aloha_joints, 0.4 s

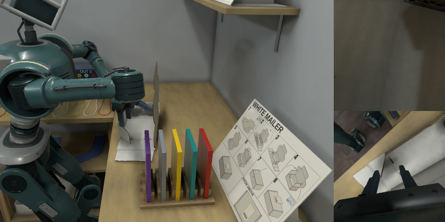R joints 99 23 -104 120 -91 70 -51, 340 -12 110, 5 12 -99, 52 84 13, 50. L joints 69 67 -110 123 -18 -41 100, 477 218 44, 84 -28 -47, 31 95 -1, 2. Torso joints 387. Base. Camera 294 -1061 664, 19 88 -44, 98 -20 2
[1.208, 1.170, -1.922, 2.149, -0.314, -0.721, 1.750, 0.02, 1.727, 0.394, -1.812, 2.091, -1.596, 1.225, -0.893, 0.46, 0.387, 0.000, 0.000, 0.000]

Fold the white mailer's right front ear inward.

[1.176, 1.166, -1.911, 2.140, -0.375, -0.734, 1.795, 0.00, 1.677, 0.775, -1.800, 2.302, -1.721, 1.075, -0.538, 0.71, 0.387, 0.000, 0.000, 0.000]
